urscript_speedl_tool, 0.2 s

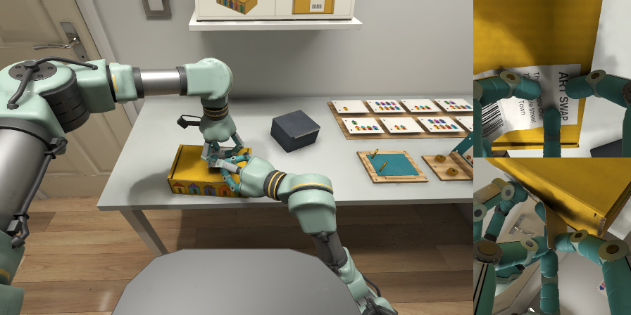R -33 424 363, -71 34 61, -61 13 -78, 7, tips 0 -11 142, 12 4 144, -9 2 141. L -48 461 438, 0 100 3, -43 -2 90, 27, tips 0 22 133, 18 -10 132, -18 -11 132. Base. Head 0 47. Camera 531, 0 73 68, 100 0 0

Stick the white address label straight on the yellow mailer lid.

speedl(in_tool([0.000, 0.000, 0.000, 0.00, 0.00, 0.00]), a=5) # right
rq_move(249) # right
set_thumb([0.000, 0.000, 0.000]) # right
set_index([-0.011, 0.004, -0.008]) # right
set_middle([0.000, 0.000, 0.000]) # right
speedl(in_tool([0.000, 0.000, 0.000, 0.00, 0.00, 0.00]), a=5) # left
rq_move(188) # left
set_thumb([0.000, 0.006, 0.001]) # left
set_index([0.000, -0.005, -0.004]) # left
set_middle([0.000, 0.000, 0.000]) # left
set_base([0.000, 0.000, 0.00])
set_head([0.00, 0.00])
